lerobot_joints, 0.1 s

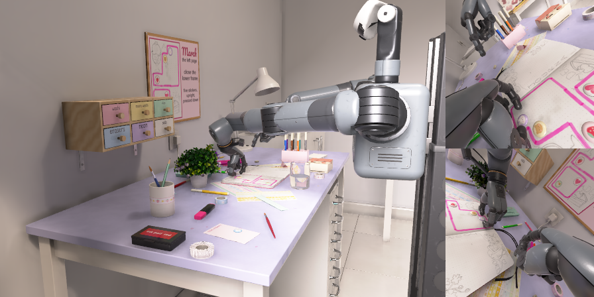R joints 113 127 -124 122 104 -38 -15, 478 -449 103, 9 4 -100, 92 37 9, 0, tips 35 77 95, 29 110 121, 6 40 65, -13 38 59. L joints 90 -8 -74 33 114 -59 -53, 563 -258 10, 0 1 -100, 18 98 1, 16, tips 18 -24 107, 26 -69 109, 6 -44 74, -13 -40 67. Torso joints 496. Base. Camera 156 1147 376, 31 -94 -17, -95 -31 -2
{"right_j1.pos": 112.7, "right_j2.pos": 127.2, "right_j3.pos": -123.7, "right_j4.pos": 122.2, "right_j5.pos": 104.2, "right_j6.pos": -38.1, "right_j7.pos": -14.9, "right_grip.pos": 0, "right_thumb_x.pos": 35.0, "right_thumb_y.pos": 77.1, "right_thumb_z.pos": 94.7, "right_index_x.pos": 29.5, "right_index_y.pos": 109.7, "right_index_z.pos": 120.7, "right_middle_x.pos": 5.6, "right_middle_y.pos": 40.0, "right_middle_z.pos": 64.7, "right_ring_x.pos": -13.0, "right_ring_y.pos": 37.8, "right_ring_z.pos": 59.3, "left_j1.pos": 89.6, "left_j2.pos": -7.6, "left_j3.pos": -73.8, "left_j4.pos": 32.5, "left_j5.pos": 114.1, "left_j6.pos": -59.1, "left_j7.pos": -53.4, "left_grip.pos": 17, "left_thumb_x.pos": 17.5, "left_thumb_y.pos": -23.7, "left_thumb_z.pos": 107.2, "left_index_x.pos": 25.9, "left_index_y.pos": -68.5, "left_index_z.pos": 109.0, "left_middle_x.pos": 5.6, "left_middle_y.pos": -44.0, "left_middle_z.pos": 74.4, "left_ring_x.pos": -13.1, "left_ring_y.pos": -39.9, "left_ring_z.pos": 66.6, "t1.pos": 496.3, "forward.pos": 0.0, "left.pos": 0.0, "turn_left.pos": 0.0}

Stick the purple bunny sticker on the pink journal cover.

{"right_j1.pos": 112.7, "right_j2.pos": 127.2, "right_j3.pos": -123.7, "right_j4.pos": 122.2, "right_j5.pos": 104.2, "right_j6.pos": -38.1, "right_j7.pos": -14.9, "right_grip.pos": 0, "right_thumb_x.pos": 35.0, "right_thumb_y.pos": 77.2, "right_thumb_z.pos": 94.8, "right_index_x.pos": 29.9, "right_index_y.pos": 109.3, "right_index_z.pos": 120.9, "right_middle_x.pos": 5.6, "right_middle_y.pos": 40.0, "right_middle_z.pos": 64.6, "right_ring_x.pos": -12.8, "right_ring_y.pos": 37.9, "right_ring_z.pos": 59.2, "left_j1.pos": 89.5, "left_j2.pos": -8.0, "left_j3.pos": -73.6, "left_j4.pos": 31.8, "left_j5.pos": 114.0, "left_j6.pos": -59.3, "left_j7.pos": -53.7, "left_grip.pos": 20, "left_thumb_x.pos": 17.6, "left_thumb_y.pos": -21.2, "left_thumb_z.pos": 107.2, "left_index_x.pos": 26.7, "left_index_y.pos": -70.8, "left_index_z.pos": 109.0, "left_middle_x.pos": 5.6, "left_middle_y.pos": -44.0, "left_middle_z.pos": 74.5, "left_ring_x.pos": -13.2, "left_ring_y.pos": -39.8, "left_ring_z.pos": 66.6, "t1.pos": 496.3, "forward.pos": 0.0, "left.pos": 0.0, "turn_left.pos": 0.0}
